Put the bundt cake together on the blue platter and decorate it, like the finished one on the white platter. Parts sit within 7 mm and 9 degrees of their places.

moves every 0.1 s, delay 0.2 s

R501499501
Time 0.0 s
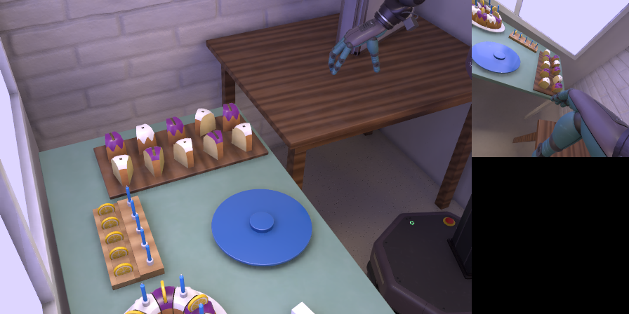C541 R577670540500600500400500494096t515488623i521606624m504606625r487607622l472604602e661551550

hold
Ri501500500r500489501l500498501
Ri502500500m501500500r500458494l502476507
R501500500m502500500r502437467l506446496
Rm502500500r503449447l507439468
Ri501500500r502476456l505461455
Rr501496479l501489465
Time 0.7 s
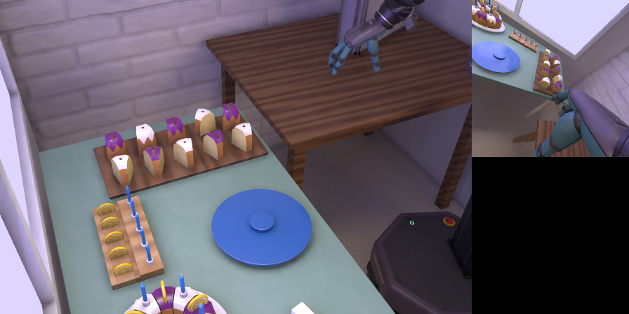C541 R577670540500600500400500494096t515488623i523605624m505606625r488563614l474577609e662551550

Rl500501483
Rr500500498
Rr500501496l501500497 B502501501
B508503503
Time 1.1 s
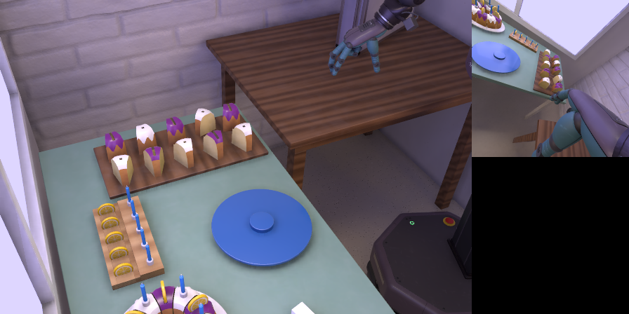C541 R577670540500600500400500494096t515488623i524605624m506606625r490539570l478539563e661551550

Rr500500498 B517506505
Rr500500499 B527510508
B535513511
B542516514
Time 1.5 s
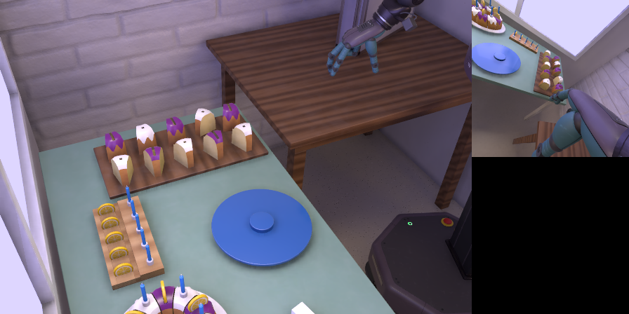C541 R575670538500600500400500493096t515488623i524605624m506606625r490540567l479539560e658551548

B548519516
B554521517
B559523518
B562524520
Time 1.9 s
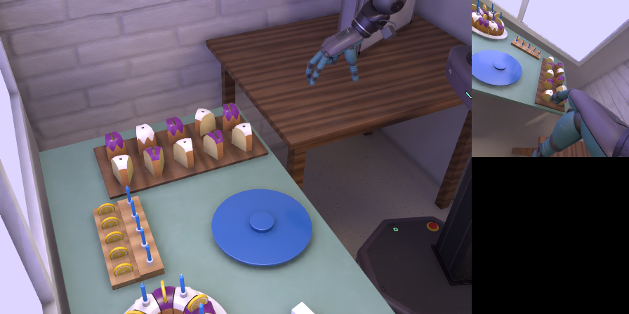C541 R558670526500600500401500489096t515488623i524605624m506606625r490540566l479539560e642551539

B565525521
B567526522
B567526522
B566526521
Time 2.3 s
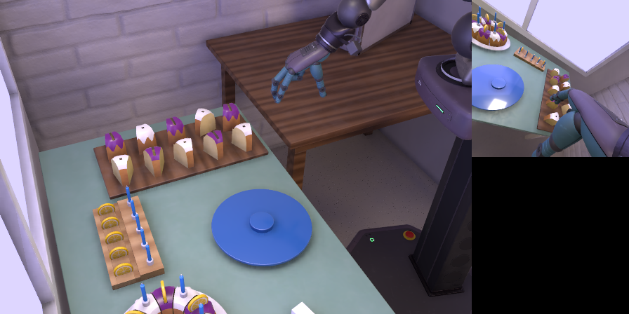C541 R534670505500600500401500484096t515488623i524605624m506606625r490540566l479539560e617551524

B564525520
B561523520
B557521519
B552520517
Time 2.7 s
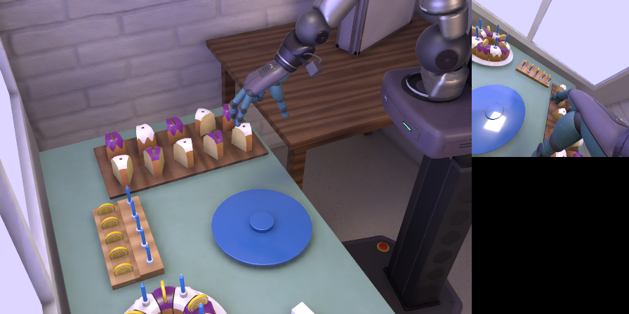C541 R509670482500600500403500478096t515488623i524605624m506606625r490540566l479539560e591551506

B546518515
B538515512
B531512510
B523509507
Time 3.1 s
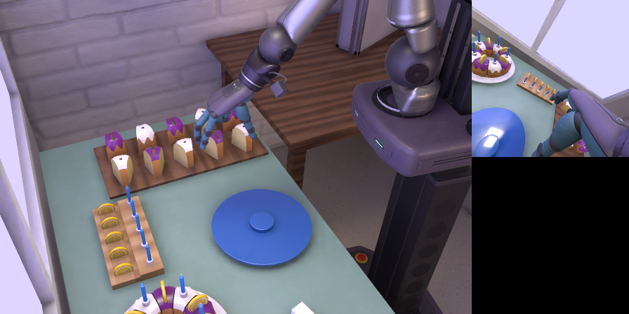C541 R491670463500600500404500473096t515488623i524605624m506606625r490540566l479539560e571551491

B514505505
B506502502
hold
hold
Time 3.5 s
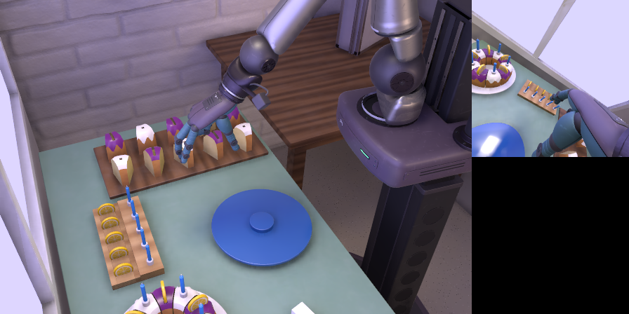C541 R483670453500600500404500470096t515488623i524605624m506606625r490540566l479539560e563551483

hold
hold
R495502506500503500500t500505501i500493501m500494500
R488506513500507500500t500512501i500486501m500488500
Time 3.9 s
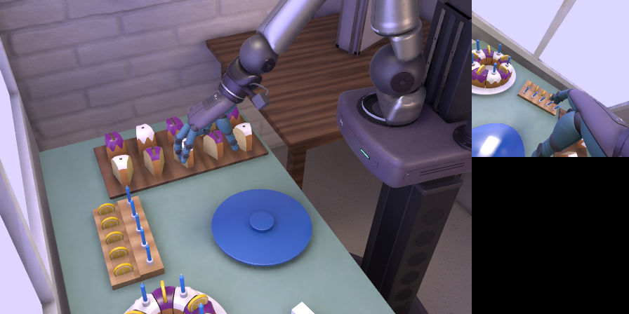C541 R483670453500600500405500470096t515488623i524605624m506606625r490540566l479539560e562551483

R477511524500513500500t500512501i500491501m500488500
R467516532500518500500t500506500i500496500m500495500
R460519539500521501500t500502500
R457521542500523501500t500510501i500494500m500496500r500500499l500500499
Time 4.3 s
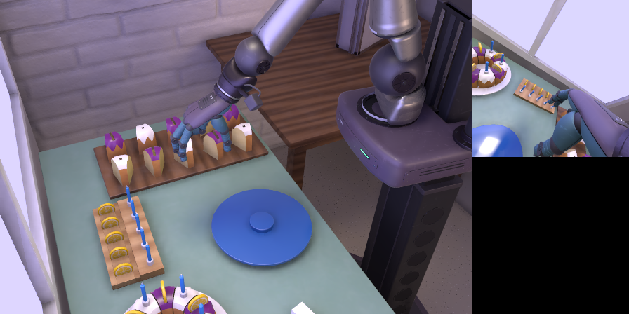C541 R479672456501600500403501477082t515498624i524594626m506596625r490540566l479539560e559552481

R456521543500524501500t500502500i500498500m500497500
R456521543500524501500t500512501i500496501m500494500r500500499l500500499
R456521543501524500500t500497500i500501500m500499500r500500501l500500501
R457521543501523500500r500500501l500500501
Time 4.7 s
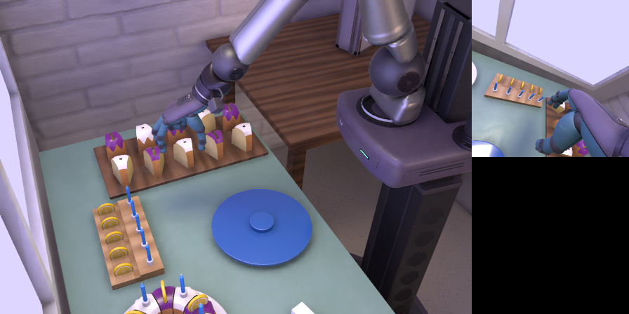C541 R465679469501600499400501503071t515505625i524590626m506592625r490540566l479539559e546558472

R457521542501523500500t500494499m500502500
R457521542500524501500
R457521542500524501500
R457521542500524501500
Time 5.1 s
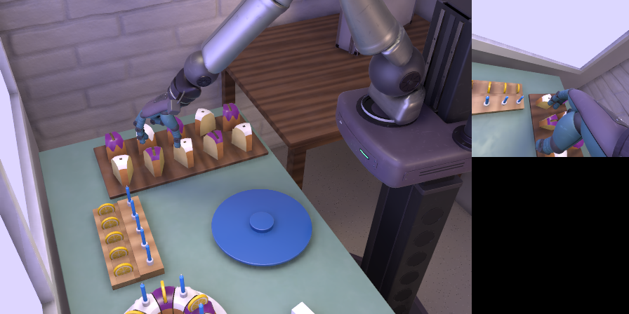C541 R449687484501600500405501530073t515503625i524591626m506591625r490540567l479539560e532568465

R457521542501524501500
R457522543501524501500
R457522542501523501500
R457522542500523501500
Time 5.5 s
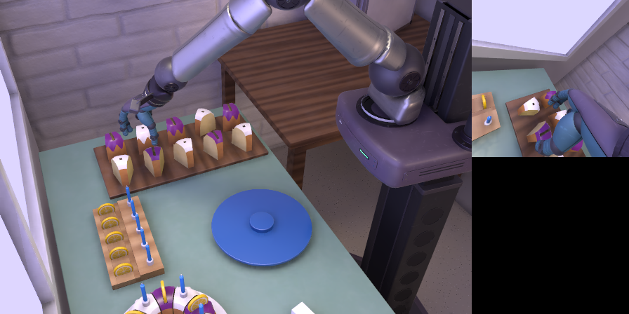C541 R434694498501600499417501556074t515502624i524591626m506592625r490540567l479539560e519582461

R457521541500523500500
R459520540500522500500
R467516532500518500500
R477512523500513501500
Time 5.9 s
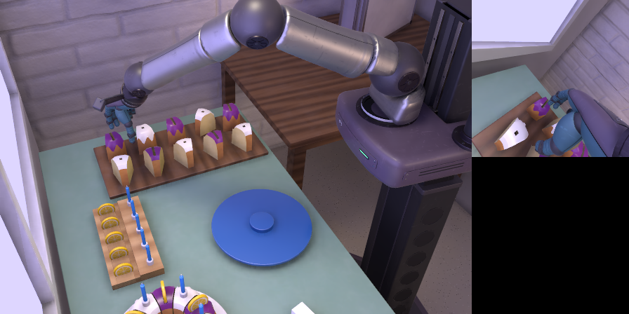C541 R419702512500600500435500576074t515502624i524591626m506592625r490540567l479539560e507601462

R487506512
R495502506501504501500
hold
hold
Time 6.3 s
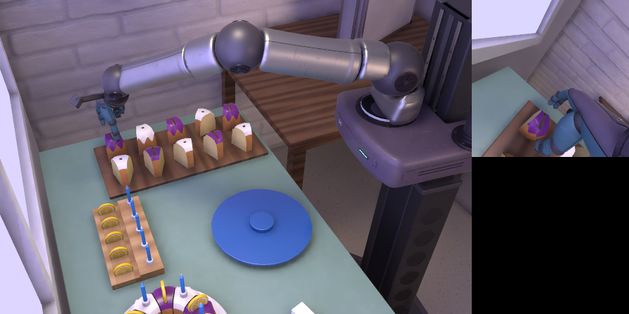C541 R409707521500600500450501586074t515502624i524591626m506592625r490540567l479539560e500616469

hold
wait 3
R502498500
hold
hold
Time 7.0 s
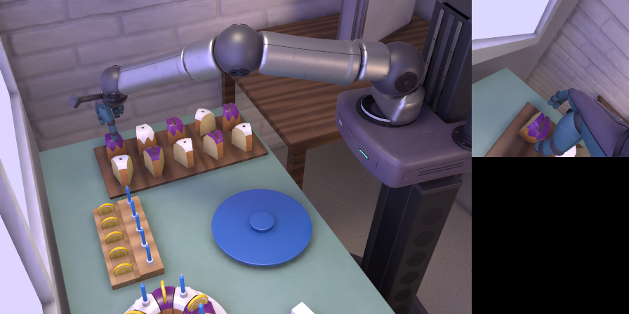C541 R409707521500600500451500587074t515502624i524591626m506592625r490540567l479539560e500617469

hold
R502506501
R502514501500501500500
R502525501
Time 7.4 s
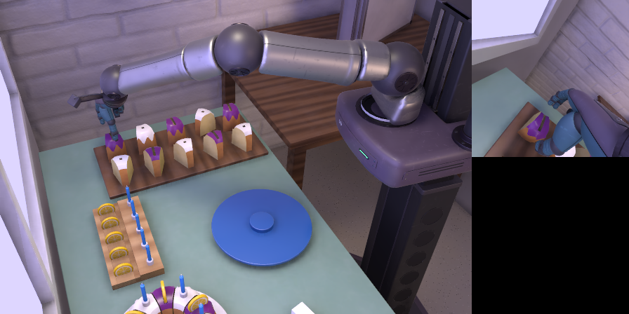C541 R409707521500600500451500587074t515502624i524591626m506592625r490540567l479539560e500617468

R501532501
R501531500
R501525500t500507500i500495500m500494500
R501515500t500513500i500489500m500488500
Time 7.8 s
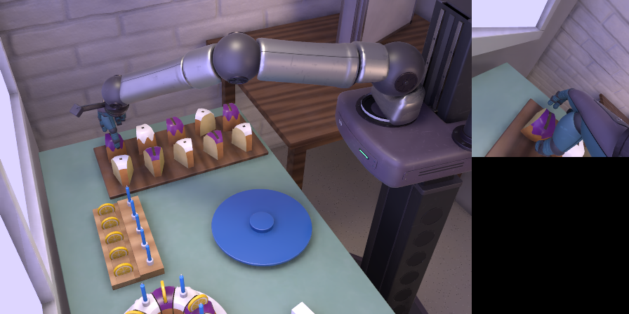C541 R409715522500600500452500588074t515502624i524591626m506592625r490540567l479539560e499622469

R501507500t500512500i500489500m500488500
Rt500511500i500489500m500488500
Rt500502500i500501500m500500499r500500499l500500499
Rt500505500i500501500m500500499r500500497l500500497
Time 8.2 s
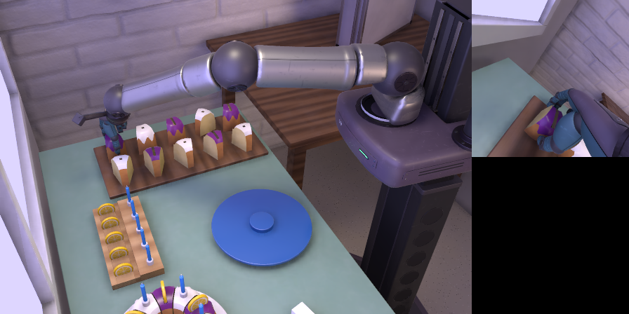C541 R409720522500600500452500588057t515510624i524583626m506583626r490540567l479539560e498627469

Rt500506499l501500497
Rt500506500i500498500m500497500r500500497
Ri500497500r500500497l501501498
R501496501r500500497l500500498
R501489501t501505500l500500498
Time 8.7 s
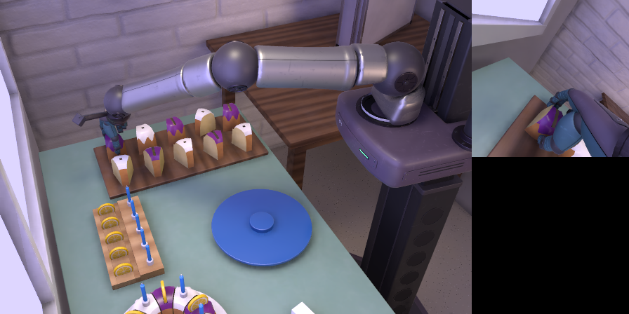C541 R409720521500600500452500588057t515512624i524584626m506583625r490540564l479539557e498627469

R501476501i499497500m500496500r500501498l500501498
R501459500
R504451497500504500500
R508454494500510500500t500506499r500501499
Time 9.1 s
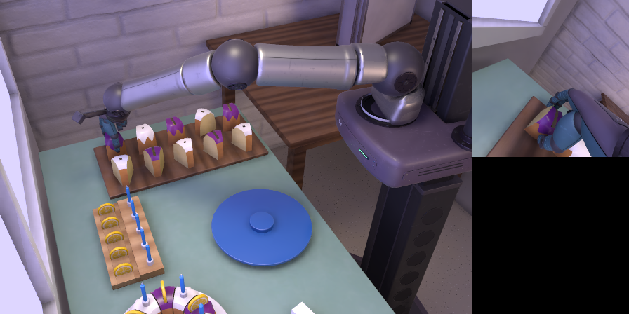C541 R409718522500600500452500588055t515512625i524583626m506582625r490540561l479540555e498625469

R518465485500516500500
R529475475500519500500
R540483465500520500500
R547489459500519500500
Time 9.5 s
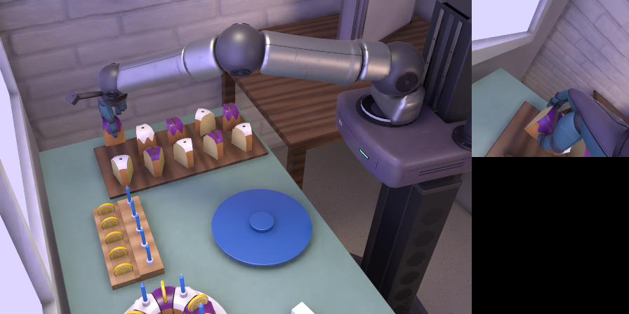C541 R411703520500600500460500592054t516513624i523582626m506582626r490541559l479541554e501615465

R551495456500518500500i500496499m500496499
R553498455500519500500
R553499455500520499500
R552500455500520499500t499506500i500498500
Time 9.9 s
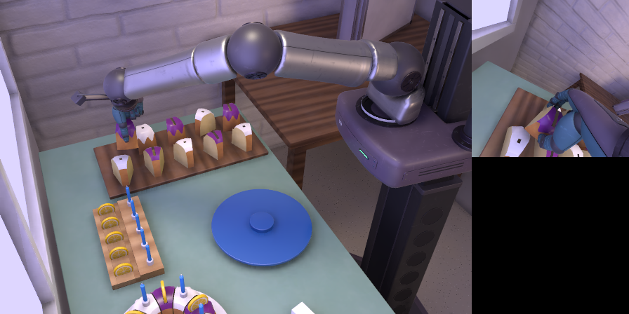C541 R426699507499600500481500598053t516513624i523582626m506581626r490541559l479541554e508608450

R552500456500520499500
R552501455500520500500
R552500456500521500500
R552500455499521499500
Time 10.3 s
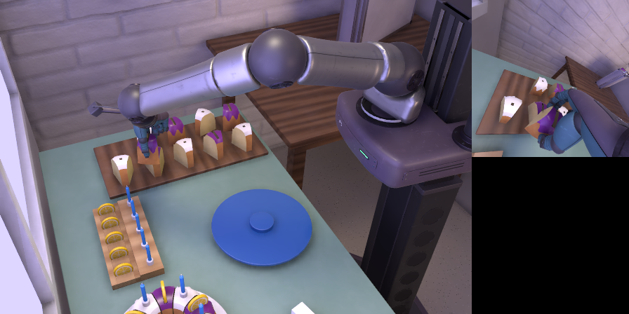C541 R443699492500600500504500600052t515513624i523581625m506580625r490541559l479541554e517604436

R552501456499521499500
R552501456499521499500
R552501456500521499500
R552500456500520499500
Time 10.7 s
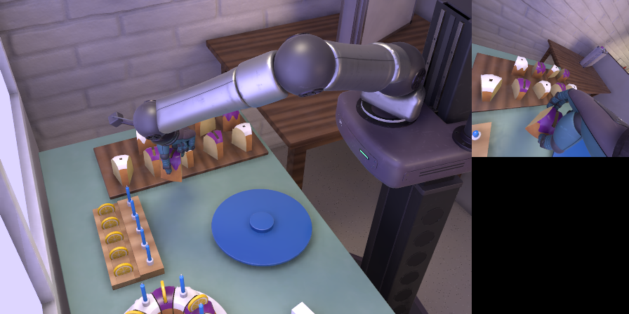C541 R461699476499600500528500596052t515514624i523581625m506580625r490541559l479541554e528601426

R551500455500520499500
R551500456500520500500
R551501456499520500500t501506500i500497500m500496500
R550501458499520499500
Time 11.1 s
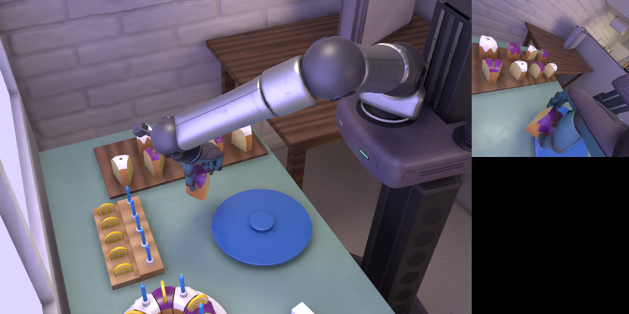C541 R478699461500600500550500586052t515514624i523581625m506580625r490541559l479541554e538598418

R544500463499518499500
R533500473500513499500
R521500483500508500500
hold
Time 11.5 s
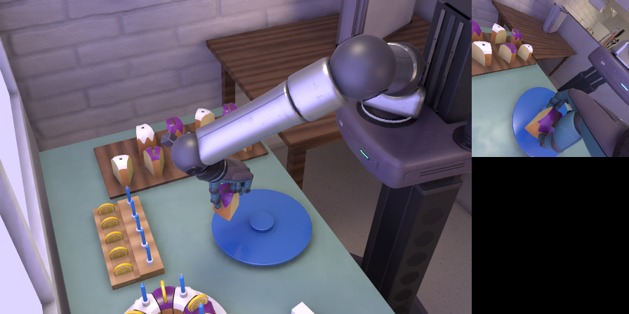C541 R495699447500600500569500573051t515514625i524580625m506580626r490541559l479541554e548595414

R504499497499502500500
hold
hold
hold
